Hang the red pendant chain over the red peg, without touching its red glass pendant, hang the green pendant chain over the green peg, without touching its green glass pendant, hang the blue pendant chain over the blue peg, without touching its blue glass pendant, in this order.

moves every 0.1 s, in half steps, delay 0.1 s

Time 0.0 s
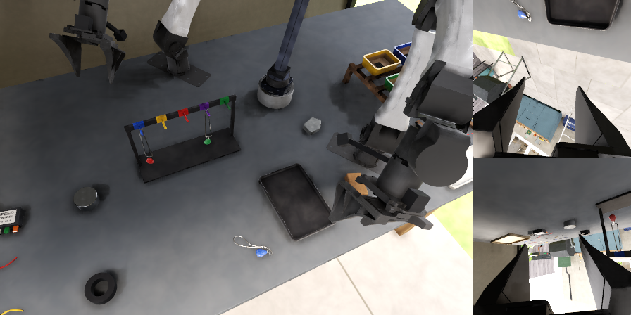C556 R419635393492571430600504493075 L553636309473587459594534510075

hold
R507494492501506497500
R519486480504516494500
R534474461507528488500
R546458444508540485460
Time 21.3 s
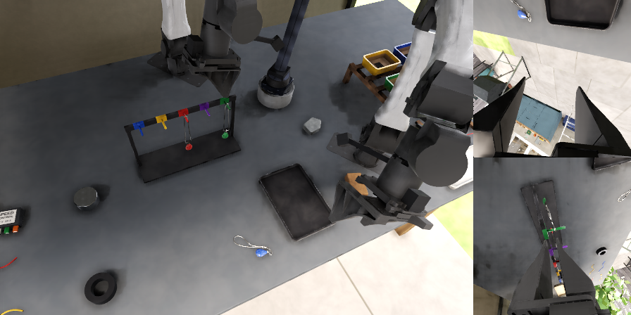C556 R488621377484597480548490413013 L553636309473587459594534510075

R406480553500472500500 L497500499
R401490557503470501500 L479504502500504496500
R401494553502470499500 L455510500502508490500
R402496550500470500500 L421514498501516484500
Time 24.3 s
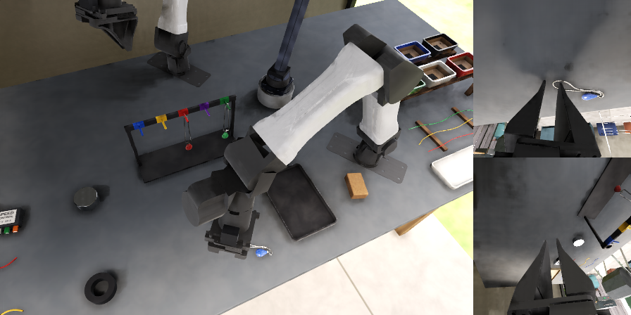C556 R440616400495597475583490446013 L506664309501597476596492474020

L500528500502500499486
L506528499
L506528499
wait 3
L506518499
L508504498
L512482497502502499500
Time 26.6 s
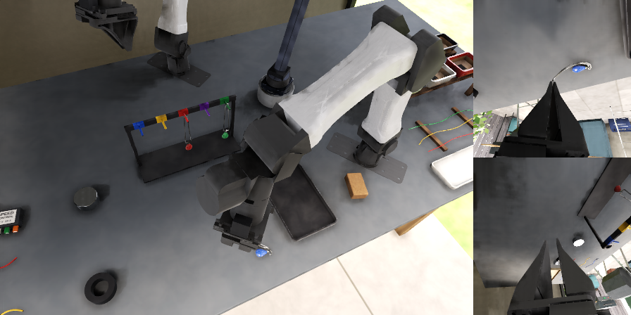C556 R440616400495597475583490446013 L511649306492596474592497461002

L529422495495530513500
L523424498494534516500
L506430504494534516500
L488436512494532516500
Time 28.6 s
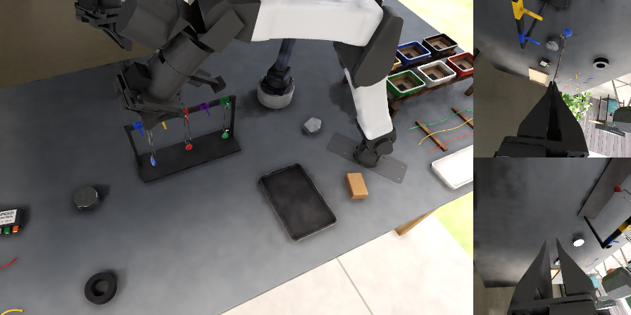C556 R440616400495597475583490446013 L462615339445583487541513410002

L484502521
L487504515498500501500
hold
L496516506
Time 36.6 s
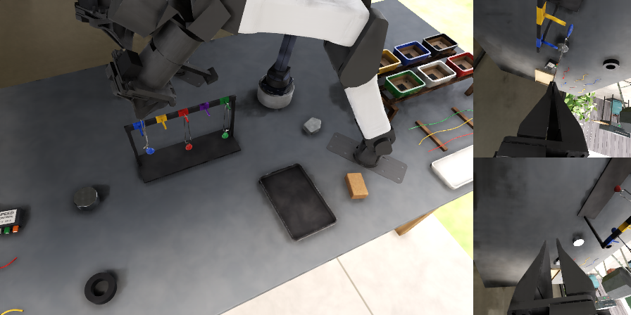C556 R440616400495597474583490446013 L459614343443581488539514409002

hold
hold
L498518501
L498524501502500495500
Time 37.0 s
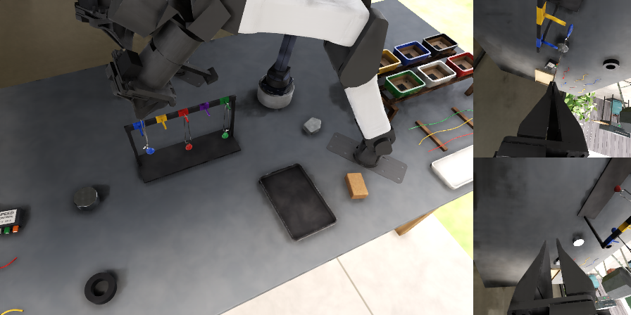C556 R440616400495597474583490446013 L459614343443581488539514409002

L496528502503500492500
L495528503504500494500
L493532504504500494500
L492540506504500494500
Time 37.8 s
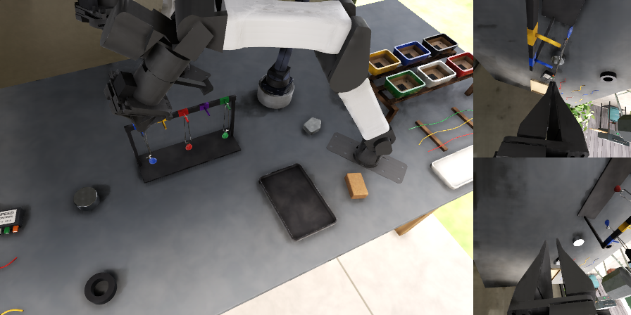C556 R440616400495597474583490446013 L458625343450586490541513410002

L492522506
L493514504
hold
hold
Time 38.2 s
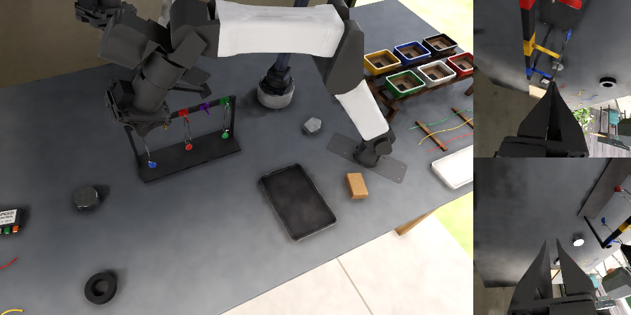C556 R440616400495597474583490446013 L457627344451587491541513410002

hold
hold
hold
hold
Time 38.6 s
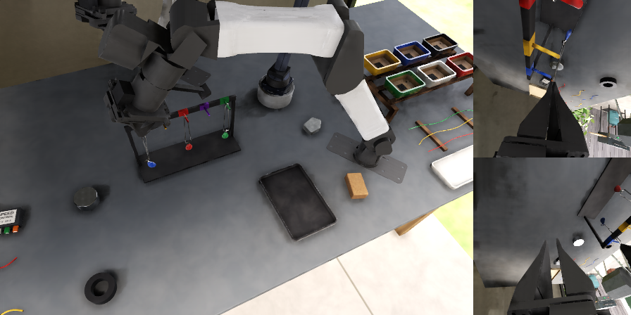C556 R440616400495597474583490446013 L457627344451587491541513410002

hold
hold
hold
hold
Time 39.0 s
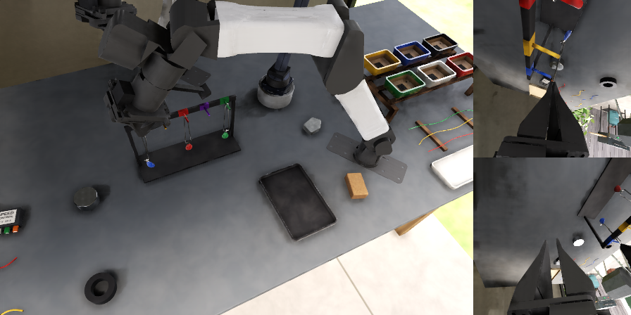C556 R440616400495597474583490446013 L457627344451587491541513410002

hold
hold
hold
hold
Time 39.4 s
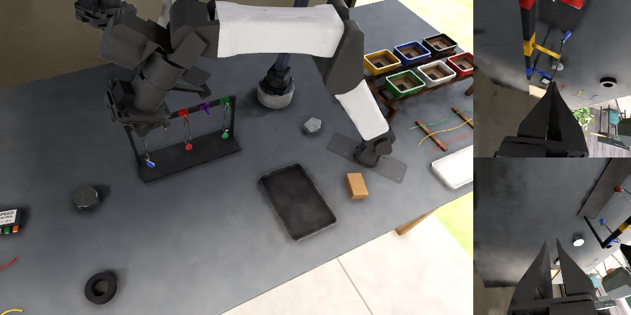C556 R440616400495597474583490446013 L457627344451587491541513410002

hold
hold
hold
hold
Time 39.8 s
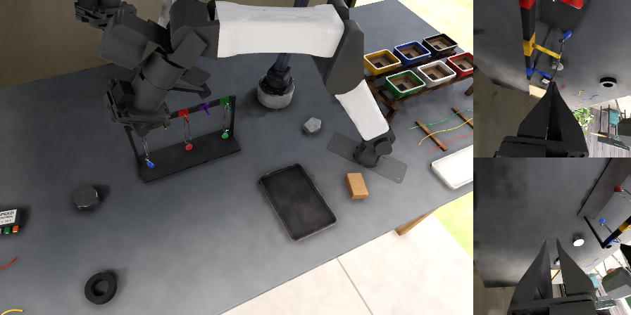C556 R440616400495597474583490446013 L457627344451587491541513410002

L494508505
L495508507
L494506510
L494508514
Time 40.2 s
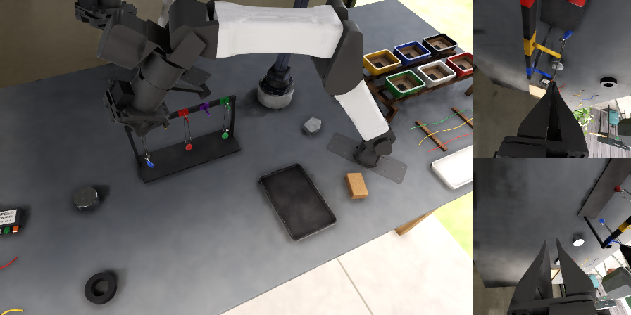C556 R440616400495597474583490446013 L457627344452587491541513410002

L493506517
L491506518
L490508516
L490506516
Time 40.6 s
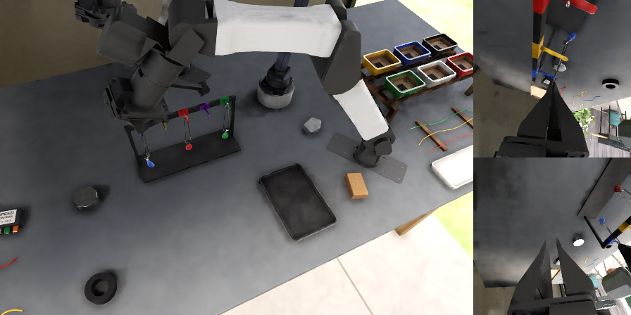C556 R440616400495597474583490446013 L456627346452587491541514410002

L491510513
L492516511499500498500
hold
L495514504
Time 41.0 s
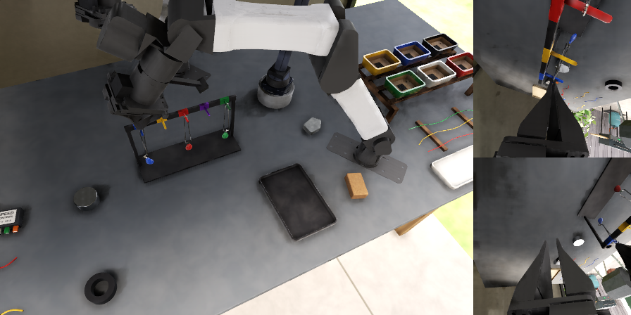C556 R440616400495597474583490446013 L455627348451587491541514410002

hold
hold
hold
hold
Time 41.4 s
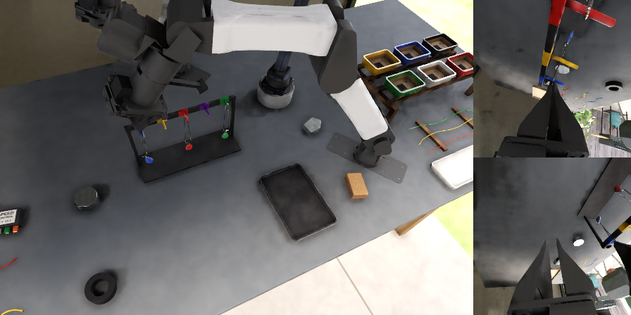C556 R440616400495597474583490446013 L455628348451587491541514410002

hold
hold
L497508504500500500512
hold
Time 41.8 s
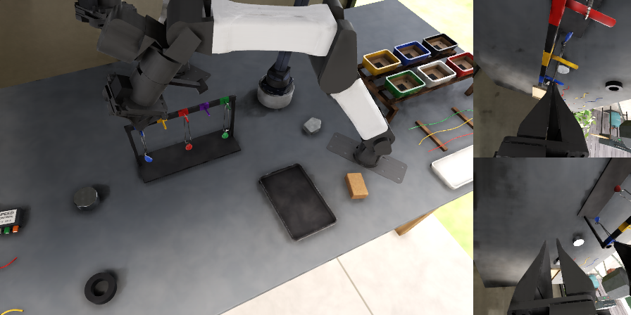C556 R440616400495597474583490446013 L455628348451587491541514410002

L497510504
hold
hold
L501504497
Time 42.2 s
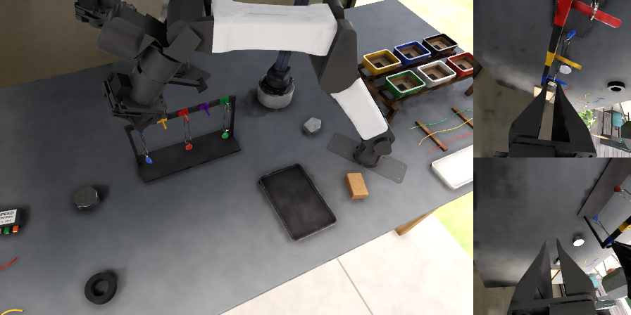C556 R440616400495597474583490446013 L455628349450586492540515410014

L505496497
L517482503498498496500
L531468505498498496500
L549454501501498497500
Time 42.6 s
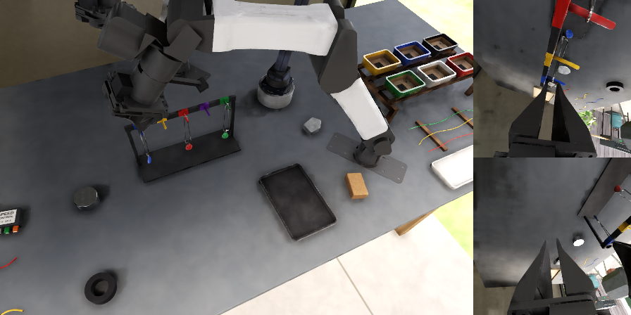C556 R440616400495597474583490446013 L457627349452588492541514410014

L571450499502500495500
L589452499505500491500
L603456497505500488500
L596464496505498488500
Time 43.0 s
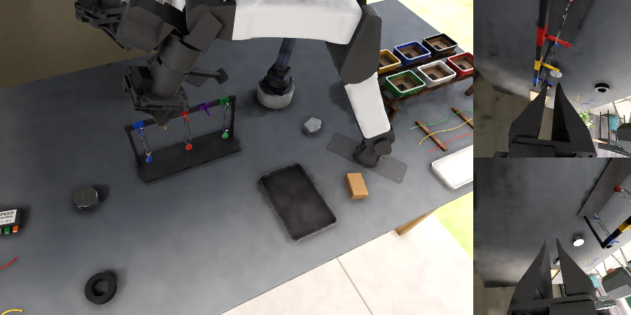C556 R440616400495597474583490446013 L469618349455589493541514410014

L582474500505500488500
L555486500
L534494501
hold
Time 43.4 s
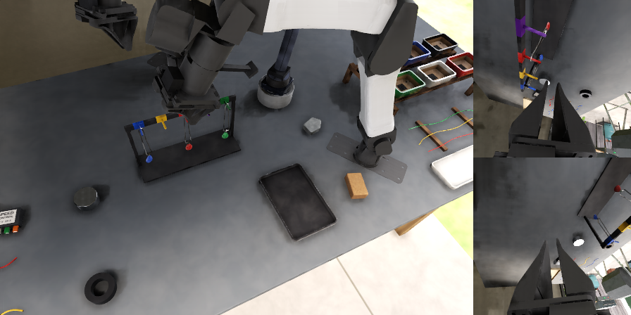C556 R440616400495597474583490446013 L481614348458591495542514410014

L517494503
L516488501501500497500
L509482500
hold
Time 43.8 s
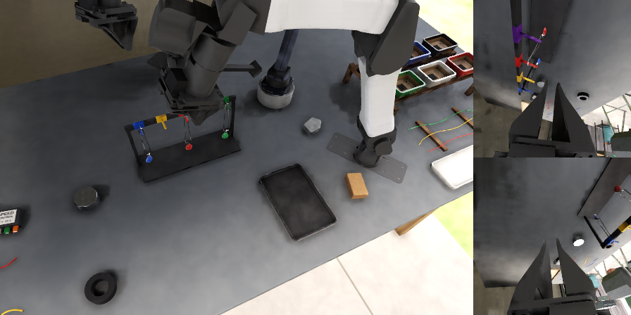C556 R440616400495597474583490446013 L483616349462592495542513410014

hold
hold
hold
hold
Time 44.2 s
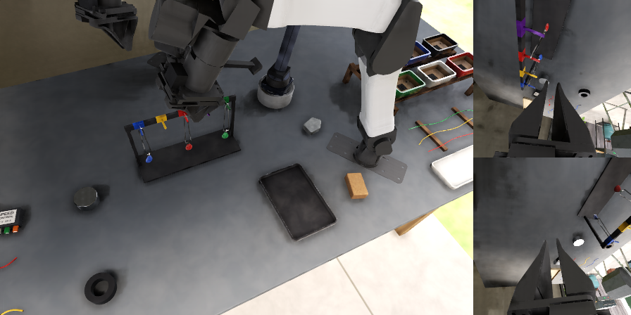C556 R440616400495597474583490446013 L483616349462592496542513410014

hold
hold
hold
hold
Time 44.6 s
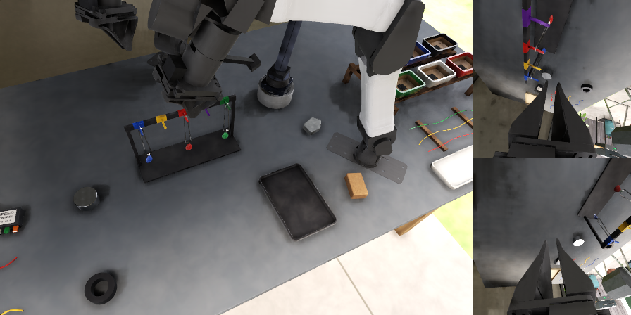C556 R440616400495597474583490446013 L483616349461592496542513410014

hold
hold
hold
hold
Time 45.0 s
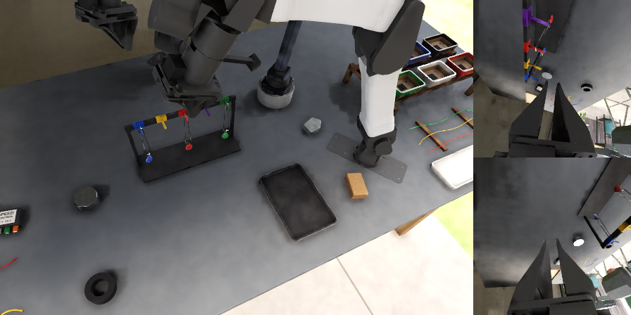C556 R440616400495597474583490446013 L483616349461592496542513410014

done
